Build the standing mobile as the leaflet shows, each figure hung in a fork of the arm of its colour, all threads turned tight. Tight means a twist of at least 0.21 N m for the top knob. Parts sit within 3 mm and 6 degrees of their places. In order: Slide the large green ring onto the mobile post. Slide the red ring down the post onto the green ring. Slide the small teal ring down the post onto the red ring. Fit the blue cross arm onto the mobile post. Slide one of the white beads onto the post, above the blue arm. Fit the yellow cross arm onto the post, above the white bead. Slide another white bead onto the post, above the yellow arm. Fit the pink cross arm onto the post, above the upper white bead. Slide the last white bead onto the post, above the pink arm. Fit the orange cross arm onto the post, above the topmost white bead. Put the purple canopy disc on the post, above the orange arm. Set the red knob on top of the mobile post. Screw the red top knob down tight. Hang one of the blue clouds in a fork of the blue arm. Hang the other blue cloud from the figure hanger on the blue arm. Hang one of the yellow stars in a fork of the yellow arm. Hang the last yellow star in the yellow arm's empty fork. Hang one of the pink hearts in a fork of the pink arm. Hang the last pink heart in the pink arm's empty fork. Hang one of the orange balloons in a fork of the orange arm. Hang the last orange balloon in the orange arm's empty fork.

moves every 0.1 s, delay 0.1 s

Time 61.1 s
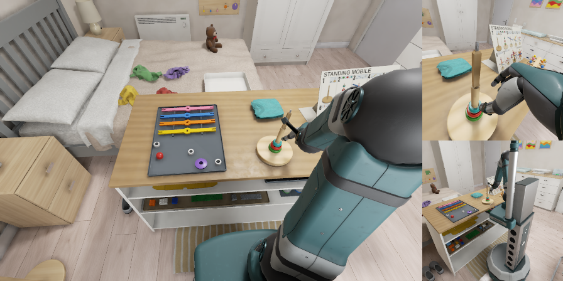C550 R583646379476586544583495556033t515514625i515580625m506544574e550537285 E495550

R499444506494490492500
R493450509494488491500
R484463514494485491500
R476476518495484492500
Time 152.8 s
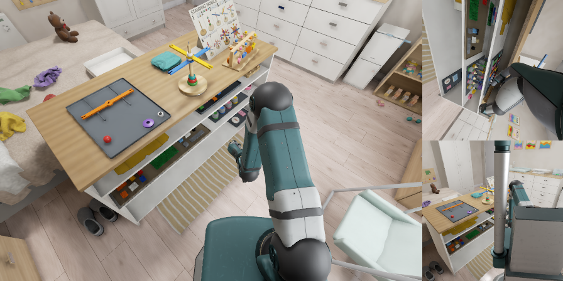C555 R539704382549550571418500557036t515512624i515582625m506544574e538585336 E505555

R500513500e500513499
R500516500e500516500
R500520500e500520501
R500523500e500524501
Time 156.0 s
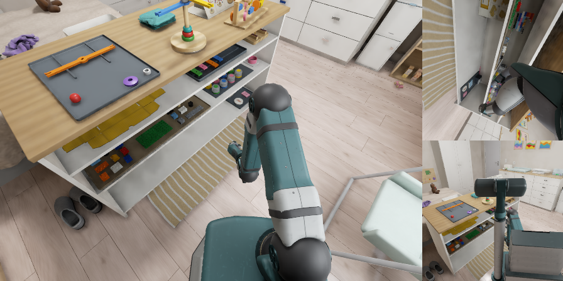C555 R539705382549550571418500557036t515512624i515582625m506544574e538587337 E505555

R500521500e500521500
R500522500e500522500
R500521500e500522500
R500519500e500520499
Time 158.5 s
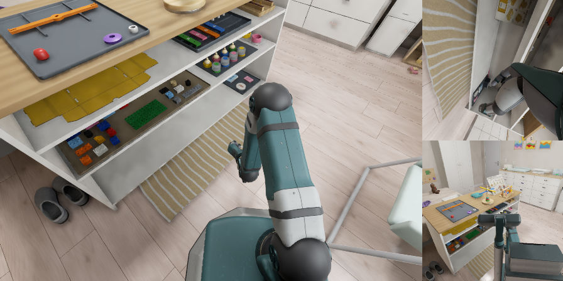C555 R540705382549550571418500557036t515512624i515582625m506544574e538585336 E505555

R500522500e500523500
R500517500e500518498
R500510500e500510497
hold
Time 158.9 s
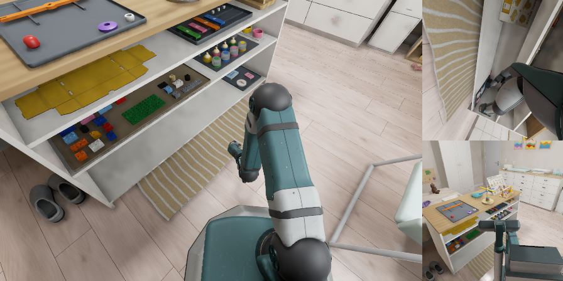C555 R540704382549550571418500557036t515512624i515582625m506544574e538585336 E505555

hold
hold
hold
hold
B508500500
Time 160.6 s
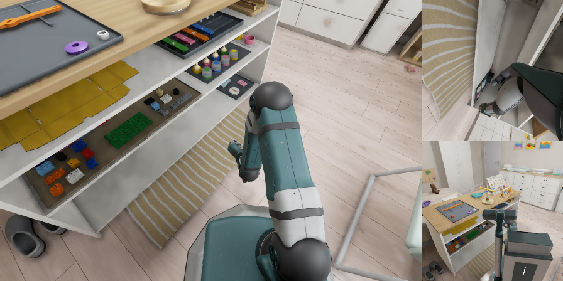C555 R540703382549550571418500557036t515512624i515582625m506544574e538585336 E505555

B560497446
B566497442
B570496437
B572496434
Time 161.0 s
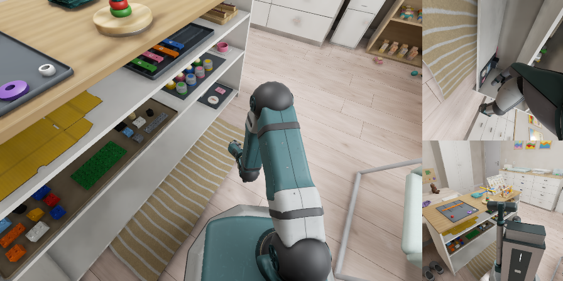C555 R540703382549550571418500557036t515512624i515582625m506544574e538585336 E505555

R501500500 B573495433
B573495435
B571496437
B568496441
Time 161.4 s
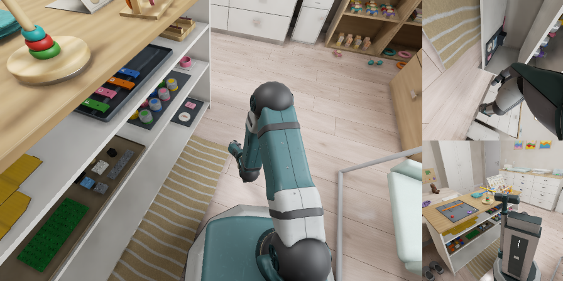C555 R540703382549550571418500557036t515512624i515582625m506544574e538585336 E505555

B562496444
R500500500 B557497449
B550498457
B541498465
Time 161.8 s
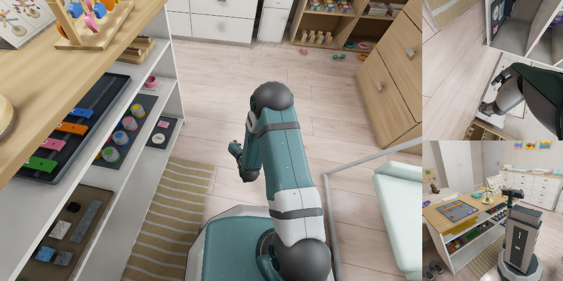C555 R540703382549550571418500557036t515512624i515582625m506544574e538585336 E505555

B532498471
R500499500 B522499481
R499499500 B511499492
B506499497
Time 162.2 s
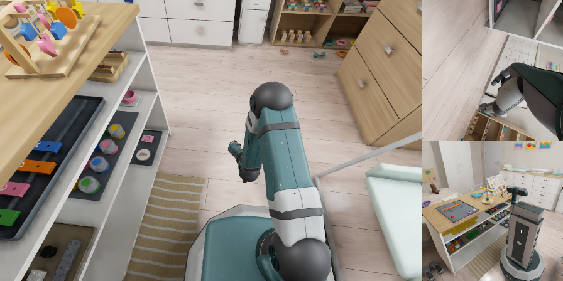C555 R540704382549550571418500557036t515512624i515582625m506544574e538585336 E505555

B511499498
R500501500 B524499499
B537499501
B548500504
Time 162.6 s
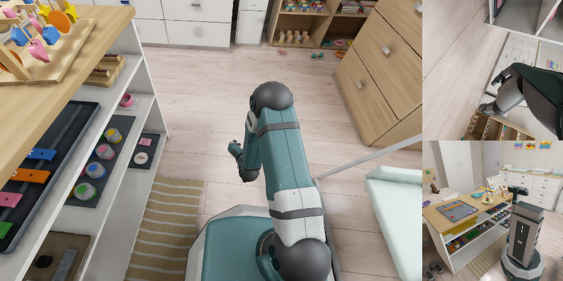C555 R540703382549550571418500557036t515512624i515582625m506544574e538585336 E505555

B557500504
B564500504
B568500503
B569500503
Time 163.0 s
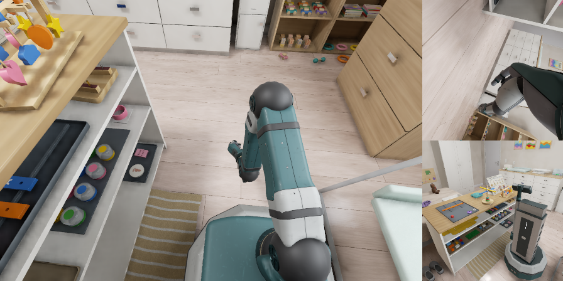C555 R540703382549550571418500557036t515512624i515582625m506544574e538585336 E505555

B567500503
B564500503
B559500503
B550501503
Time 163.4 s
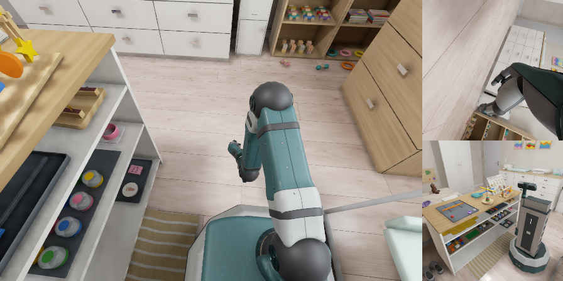C555 R540703382549550571418500557036t515512624i515582625m506544574e538585336 E505555

B540501503
B528501501
B516500499
B505500501
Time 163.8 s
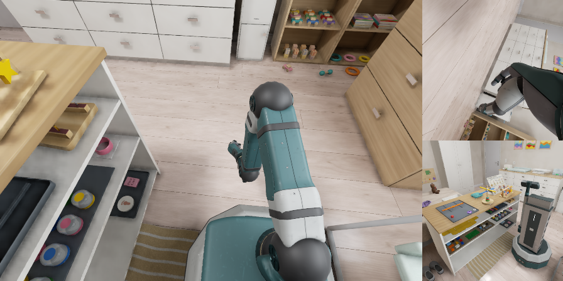C555 R540704382549550571418500557036t515512624i515582625m506544574e538585336 E505555

B500500505
B500500512
B502500520
R499500500 B503501529
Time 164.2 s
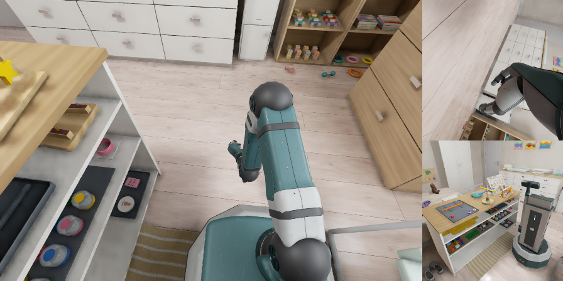C555 R539703382549550571418500557036t515512624i515582625m506544574e538585336 E505555

B503501537
B503501545
B503501551
B504501557
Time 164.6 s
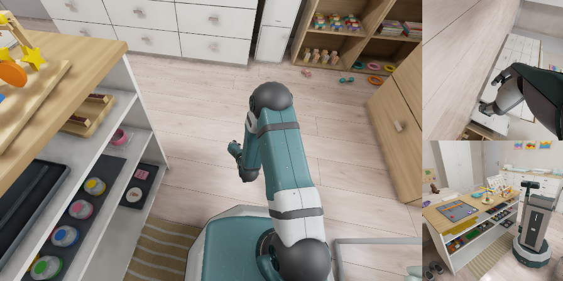C555 R539703382549550571418500557036t515512624i515582625m506544574e538585336 E505555

R499500500 B505501562
B505501569
R499500500500500500500 B505501574
B506501577
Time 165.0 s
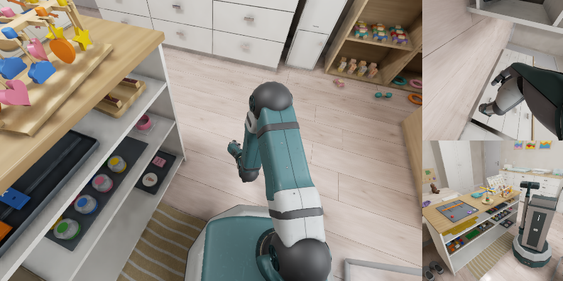C555 R539703382549550571417500556036t515512624i515582625m506544574e538585336 E505555

B506501580
B506501584
B506501587
B507501588
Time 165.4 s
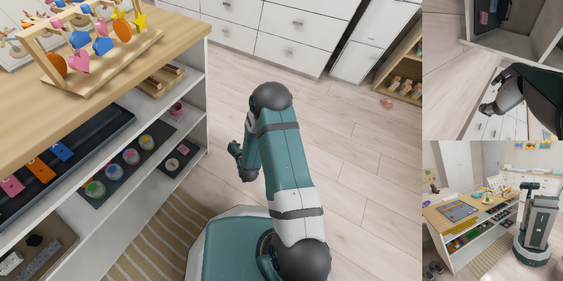C555 R539703382549550571417500556036t515512624i515582625m506544574e538585336 E505555

B507501589
B506501588
B506501588
B506501588
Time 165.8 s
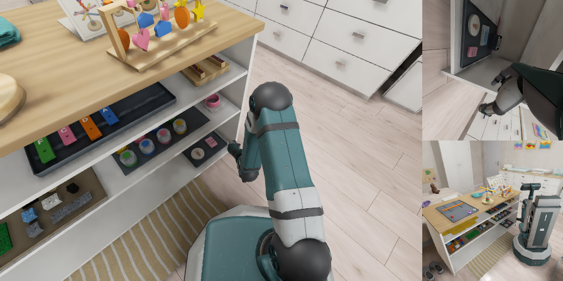C555 R539703382549550571417500556036t515512624i515582625m506544574e538585336 E505555

B506501586
B506501583
B506501580
B505501577
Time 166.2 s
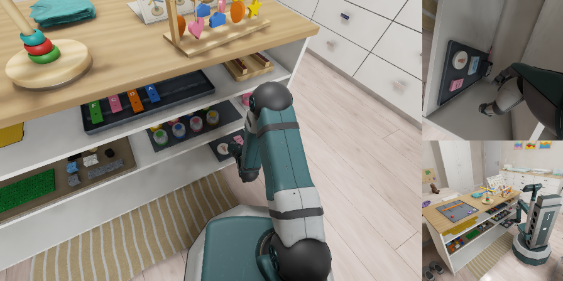C555 R539703382549550571417500556036t515512624i515582625m506544574e538585336 E505555

B505501572
B504501567
B504501561
R500499500 B504501556
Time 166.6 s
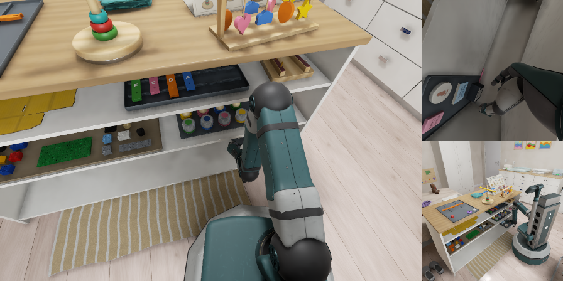C555 R539704382549550571417500556036t515512624i515582625m506544574e538585336 E505555

B504501549
B503501542
B502501535
R500500500 B501501529
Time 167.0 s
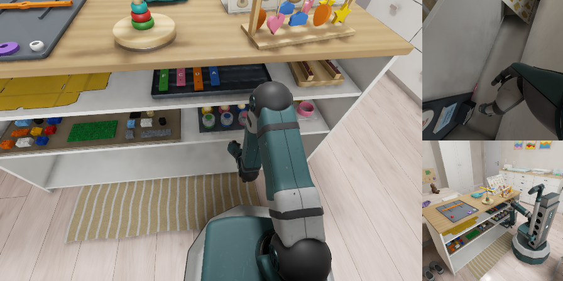C555 R539703382549550571417500556036t515512624i515582625m506544574e538585336 E505555

B501501521
R501500500 B501501513
hold
hold
